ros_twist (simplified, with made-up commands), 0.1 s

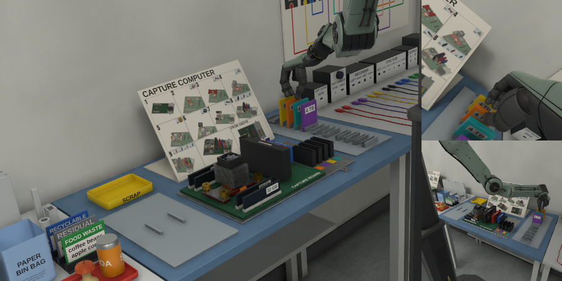R 670 -355 928, 16 0 -99, 99 -1 16, 17, tips 19 38 148, 31 74 150, 8 74 150, -13 49 80. Base. Camera -603 1010 1493, 74 -57 -36, -64 -76 -11

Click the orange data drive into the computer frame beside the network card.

twist: {linear: {x: 0.000, y: 0.001, z: -0.058}, angular: {x: 0.00, y: 0.00, z: 0.00}}
gripper: {position: 0.016}
thumb: {thumb_x: 0.000, thumb_y: 0.000, thumb_z: 0.000}
index: {index_x: 0.000, index_y: 0.000, index_z: 0.000}
middle: {middle_x: 0.000, middle_y: 0.000, middle_z: 0.000}
ring: {ring_x: 0.000, ring_y: 0.000, ring_z: 0.000}
cmd_vel: {linear: {x: 0.000, y: 0.000}, angular: {z: 0.00}}
